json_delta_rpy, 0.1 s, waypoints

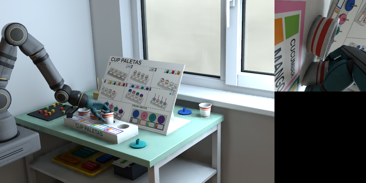R 417 -256 55, -2 -84 -54, 100 -2 0, 28, tips 12 11 104, 12 66 105, 5 37 60. Base. Camera -685 -1383 640, 72 63 -29, 64 -76 -6

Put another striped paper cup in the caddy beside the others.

{"arm": {"position": {"x": 0.1, "y": 0.7, "z": 0.6}, "rotation": {"roll": 0.0, "pitch": 0.0, "yaw": -0.2}, "grip": 0.36, "thumb": {"thumb_x": 0.3, "thumb_y": -1.3, "thumb_z": 0.0}, "index": {"index_x": 0.0, "index_y": 1.4, "index_z": 0.0}, "middle": {"middle_x": 0.0, "middle_y": -0.1, "middle_z": 0.1}}, "base": {"forward": 0.0, "left": 0.6, "turn_left": 0.0}}
